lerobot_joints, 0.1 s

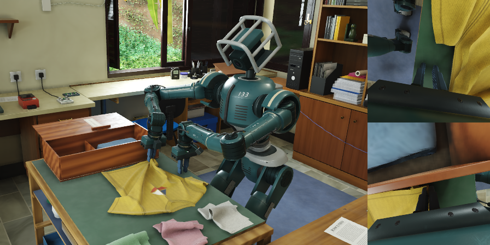R joints 78 48 -92 113 71 -91 -22, 419 -217 40, 6 -18 -98, -100 1 -6, 5. L joints 76 8 -95 103 74 -81 5, 342 -64 25, 0 -9 -100, 100 -1 0, 19. Torso joints 348. Base. Camera 1235 1148 764, -56 -76 -32, -81 58 3
{"right_j1.pos": 77.7, "right_j2.pos": 47.7, "right_j3.pos": -91.8, "right_j4.pos": 113.2, "right_j5.pos": 70.6, "right_j6.pos": -91.3, "right_j7.pos": -22.2, "right_grip.pos": 4, "left_j1.pos": 76.0, "left_j2.pos": 8.5, "left_j3.pos": -94.9, "left_j4.pos": 102.8, "left_j5.pos": 74.5, "left_j6.pos": -81.0, "left_j7.pos": 4.7, "left_grip.pos": 17, "t1.pos": 347.6, "forward.pos": 0.0, "left.pos": 0.0, "turn_left.pos": 0.0}

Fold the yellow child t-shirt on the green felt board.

{"right_j1.pos": 77.6, "right_j2.pos": 47.7, "right_j3.pos": -91.9, "right_j4.pos": 114.4, "right_j5.pos": 73.1, "right_j6.pos": -93.3, "right_j7.pos": -21.6, "right_grip.pos": 0, "left_j1.pos": 75.1, "left_j2.pos": 8.6, "left_j3.pos": -95.7, "left_j4.pos": 102.5, "left_j5.pos": 73.2, "left_j6.pos": -79.9, "left_j7.pos": 4.7, "left_grip.pos": 17, "t1.pos": 347.2, "forward.pos": 0.0, "left.pos": 0.0, "turn_left.pos": 0.0}
